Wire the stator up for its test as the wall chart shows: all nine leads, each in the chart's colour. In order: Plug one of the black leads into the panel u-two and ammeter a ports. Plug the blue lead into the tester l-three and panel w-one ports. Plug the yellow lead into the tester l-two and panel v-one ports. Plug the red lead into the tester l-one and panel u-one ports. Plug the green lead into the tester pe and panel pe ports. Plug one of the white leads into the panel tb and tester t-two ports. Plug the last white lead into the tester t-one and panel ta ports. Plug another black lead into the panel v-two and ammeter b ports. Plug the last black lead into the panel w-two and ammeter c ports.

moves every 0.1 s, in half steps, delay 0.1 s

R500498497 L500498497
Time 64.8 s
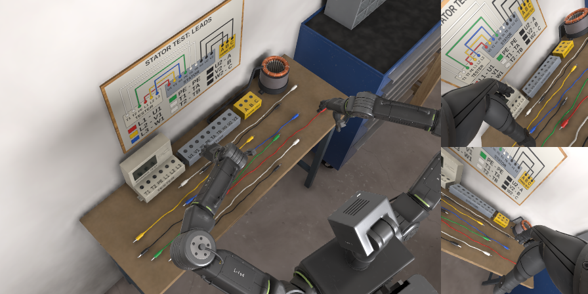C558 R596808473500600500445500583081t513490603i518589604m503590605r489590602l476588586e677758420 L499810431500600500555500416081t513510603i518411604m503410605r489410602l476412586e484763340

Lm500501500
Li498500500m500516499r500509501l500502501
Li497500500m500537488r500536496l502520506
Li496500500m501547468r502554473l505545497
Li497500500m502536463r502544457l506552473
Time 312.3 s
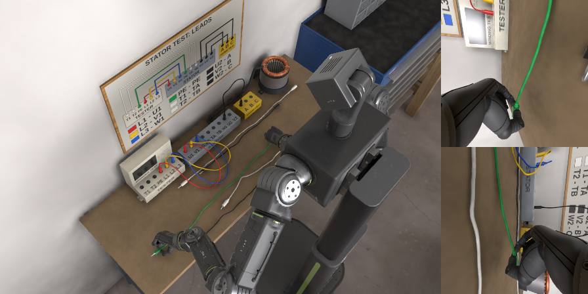C558 R559875499528573563409500541001t515530590i515550591m505536554r492534549l482533544e642832461 L446875377445573458560500420002t515472591i515452591m506463558r492466552l483467547e510797323

hold
Lm500500498r500500498l500500498
Rr499501499l500501499
R501500502
R500502503 Lm500499498r500499498l500499499
hold
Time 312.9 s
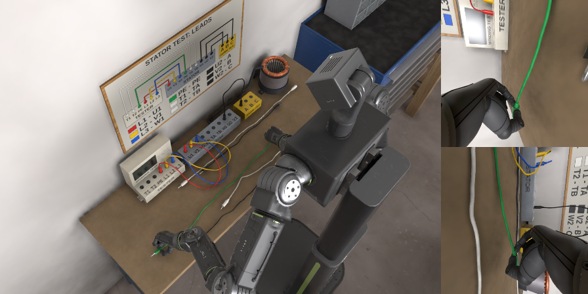C558 R559875499528572563409500541002t514530590i515550591m505537553r491535547l482534543e642832461 L446875377445573458560500420002t515472591i515452592m506463554r492466549l483467544e510797323

hold
hold
R490480500490496510500 L500472513516492501500r499499499l500499500
R476462498481492517500 L498446524528484501500
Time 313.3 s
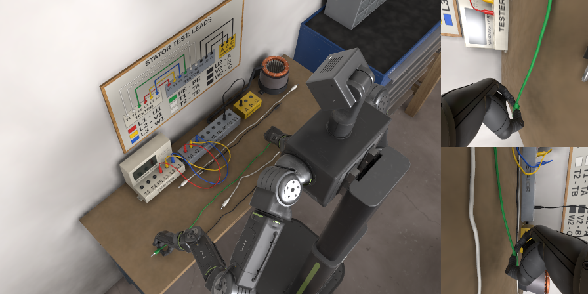C558 R559876499528572563409500541002t514530590i515550591m505537553r491535547l482534543e642832461 L446875377445573458560500420002t515472591i515452592m506462553r492465548l482466543e510797323

R467448500474488522500 L496426531537480499500
R464446500473486524500 L497424532537478499500
R464446500472486526500 L494424532540478499500e511488489
R464446500472488526500 L496426534540478499500e514496492
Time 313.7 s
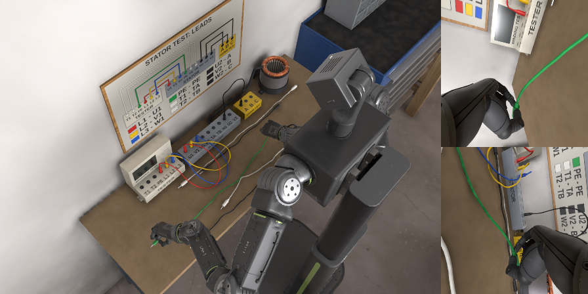C558 R553868499516583554407494536002t514530590i515550592m505537553r491535547l482534543e643832465 L445864382450580468569514429002t515472591i515452592m506462553r491465547l482465543e512794321

R464446500471488525500t502512493i502488493r500501499l500501500 L496426534540478499500e515500493
R464448500473488524500t502511494i502489494 L496428534540478499500e516508498
R466448501473486524500t502512493i502488493 L497432538540480499500
R467448500473486524500t503514492i502487492 L496438544539480498500
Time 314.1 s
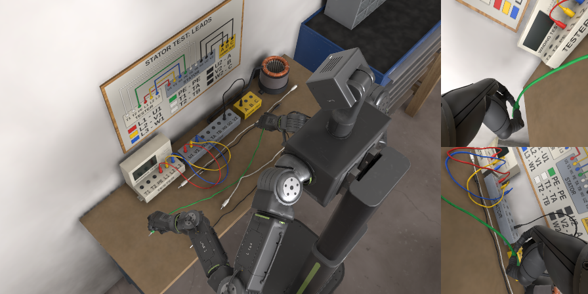C558 R545858498496593537406484530002t514530590i515550592m505537553r491536547l482535543e642831471 L444850390455588485579531447002t515472591i515452592m506462553r491465547l482465543e514793320

R464448500471488525500t502512493i502489493 L495446552539480495500
R462450499471488525500t503514492i501487491 L492452559541482494500
R456452499470488523500t503515491i503486491 L491462567541482494500
R450454498467488520500t501511495i502489495 L491468573541484491500e480548543
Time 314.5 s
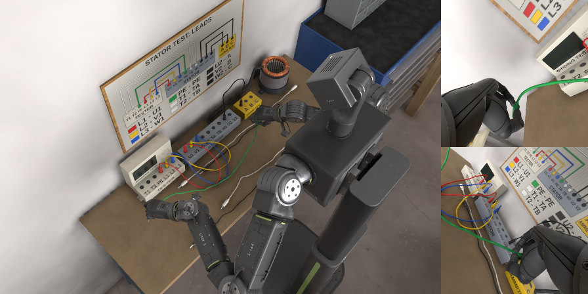C558 R538850497482596521407476527000t515534587i516546589m505537553r491536547l482535543e641830479 L443841398458591499585539464002t515472591i515452592m506462553r491465547l482465543e515799322

R443460498467490516500t502513494i503488494 L490472576540484489500e478550550
R435468497464492513500t502515492i503486492 L492474577540484489500e480552556
R427476493463492508500t503518489i504483488 L492474577541484491500e488558563
R420480491462492504500t503519487i504481486 L492476577541484491500e490558569
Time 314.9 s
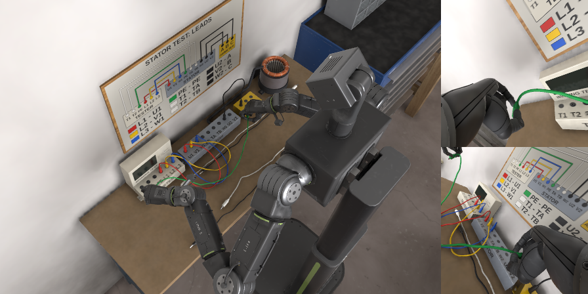C558 R527843496471596500408472526000t515534588i516546590m505537553r491536547l482535543e633830486 L442836412463591518590540483002t515472591i515452592m506462553r491465547l482465543e511808331

R417484491462492499500 L493478576541484488500
R416486489460494498500t503519487 L493482576540484487500
R416488489462494497500 L495486572541486484500
R416488489463494498500 L498492570541486484500t503476481i505521484r500499500
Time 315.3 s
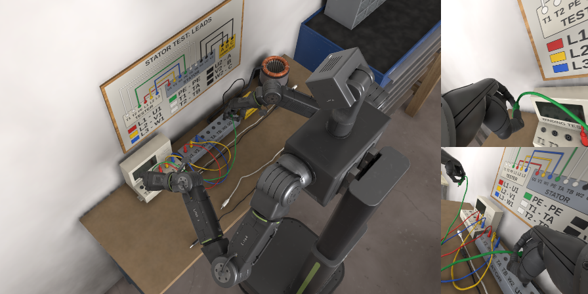C558 R510839494471592473406479528000t516535588i516545589m505537553r491536547l482535543e616831490 L440832429468586539594533505002t515472591i515452592m506462553r491465547l482465543e509819344

R416488489463492498500 L500498566538486481500
R417490488463492498500e413476519 L502506564537486479500
R420494491462494497500e422464533 L499520561536488477500
R424502496462494497500e429456539 L496538556536488477500
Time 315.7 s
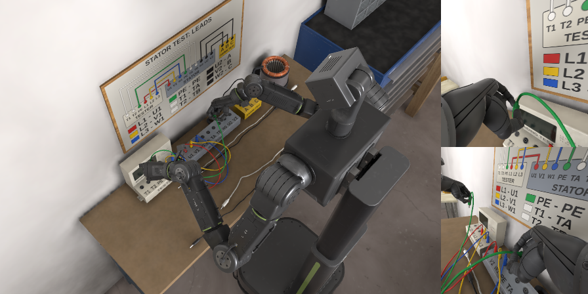C558 R494837491475583451405487527000t516535588i516545589m505537553r491536547l482535543e599828493 L439832442474578556596518520002t515471591i515452592m506462553r491464547l482465543e511826358

R436518506464494493500e437454536 L493560543530490480500
R453536514468496492500e445460527 L489574529523492484500
R473548514478498492500e461476512 L491578515513494490500
R489550509 L496568505
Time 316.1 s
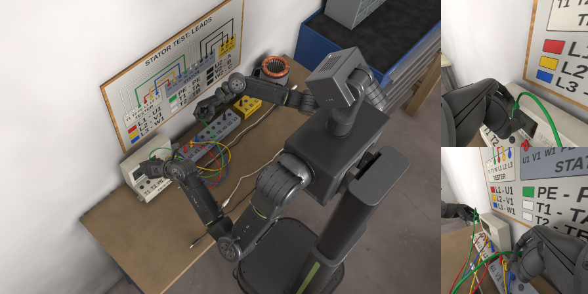C558 R483841492480571433403498525000t516535588i516545589m505537553r491536547l482535543e588820499 L437843450479570568596502527002t515471591i515452592m506462553r491464547l482465543e514831367

R498536504496500498500 L502544499502498499500
R503518500
hold
Rt502516490i503484490m500501499l500500499
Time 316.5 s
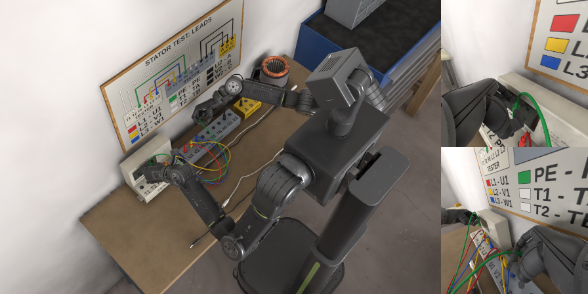C558 R482846492482569430403500525000t516535588i516545589m505537553r491536547l482535543e585819499 L437851450479569569596500528002t515471591i515452592m506462553r491464547l482465543e517832369

Rt501511494i502488494r500501499l500501499
Rt500508496i501491496
Rt501508496 L503502500
Rt501509495l500499500 L503518500
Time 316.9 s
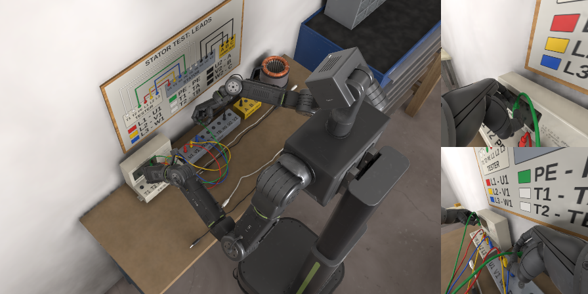C558 R482847492482569430403500525000t515534589i517545591m505538552r492537546l481536542e585819499 L437851450479569569596500529002t515471591i515452592m506462553r491464547l482465543e517832369

Rr500499501 L504536499
L503546498e507502502
Rm500500501 L503548498
L503540498
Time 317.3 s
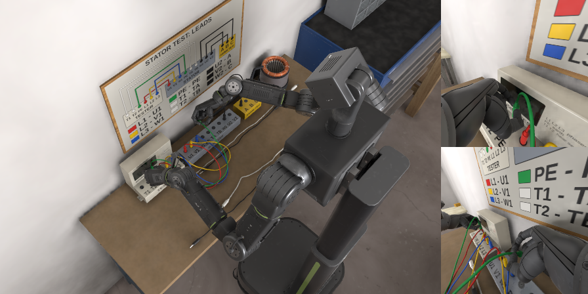C558 R482847492482569430403500525000t515535589i518545591m505538552r492536547l481535542e585819499 L437857450479569569596500528002t515471591i515452592m506462553r491464547l482465543e519833369

L504530499
L504522499
L504518499
hold
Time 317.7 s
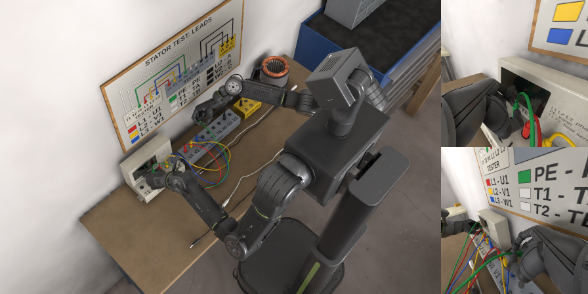C558 R482847492482569430403500525000t515535589i518545591m505538553r492536547l481535542e585819499 L437863450479569569596500528002t515471591i515452592m506462553r491464547l482465543e520833370

hold
hold
hold
hold
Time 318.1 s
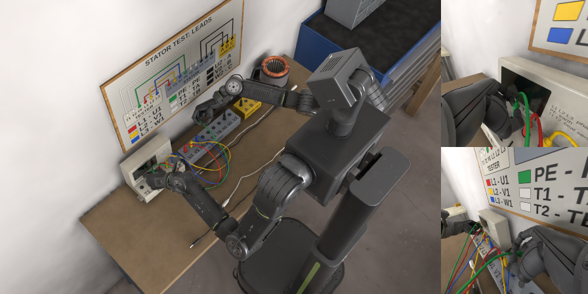C558 R482847492482569430403500525000t515535589i518545591m505538553r492536547l481535542e585819499 L437863450479569569596501528002t516471591i515451592m506462553r491464547l482465543e520833370

L502500499
L502494499
L500488500
L500484500
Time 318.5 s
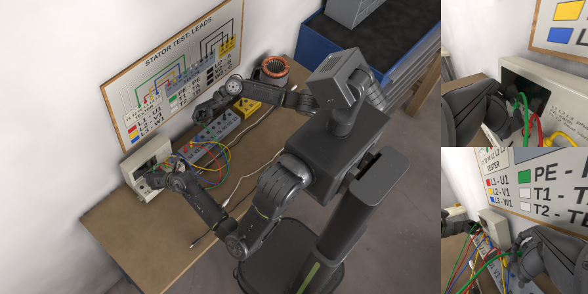C558 R482847492482569430403500525000t515535589i518545591m505538553r492536547l481535542e585819499 L437863450479570569596500528002t516471591i515451592m506462553r491464547l482465543e520833370

L503484500
L504490499
hold
hold
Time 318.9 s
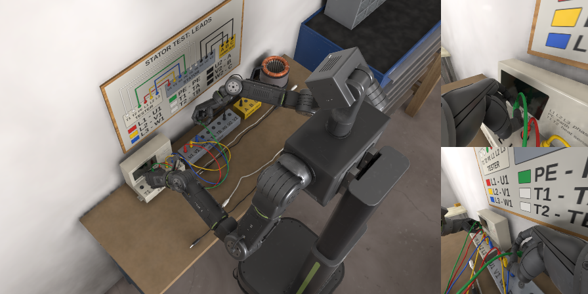C558 R482847492482569430403500525000t515535589i518545591m505538553r492536547l481535542e585819499 L437861450479569569596500529002t516471591i515451592m506462553r491464547l482465543e520833370

hold
L506506498
L511512494
L512514496
L508514497
